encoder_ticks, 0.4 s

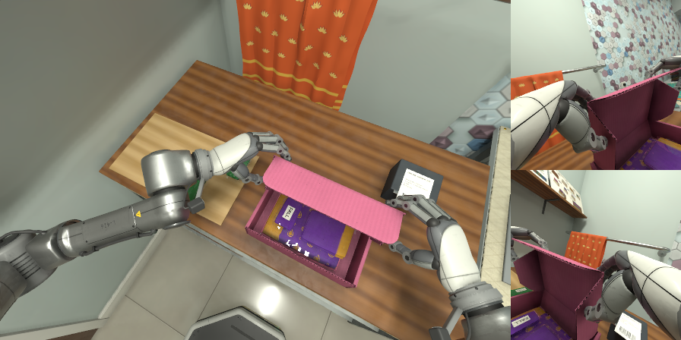R joints 24 55 -49 116 0 -18 78, 612 -129 231, 33 59 -74, 78 27 56, 55, tips 13 16 134, 25 87 135, 6 86 135, -11 86 131. L joints 16 44 -31 121 32 -29 38, 615 134 230, 32 -60 -74, -78 28 -56, 54, tips 13 -16 134, 25 -87 136, 6 -86 135, -11 -86 131. Torso joints 798. Base. Camera 385 37 729, 37 24 -90, 47 -88 -4
2322,2676,1491,3373,2051,1846,2935,55,13,16,134,25,87,135,6,86,135,-11,86,131,2226,2545,1691,3425,2413,1713,2479,54,13,-16,134,25,-87,136,6,-86,135,-11,-86,131,798,0,0,2048

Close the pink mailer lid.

2069,2490,1653,3326,1823,2029,2779,53,13,16,134,24,85,135,6,86,135,-11,86,131,2051,2471,1689,3408,2262,1947,2328,53,13,-16,134,25,-86,136,7,-85,136,-11,-86,131,798,0,0,2048
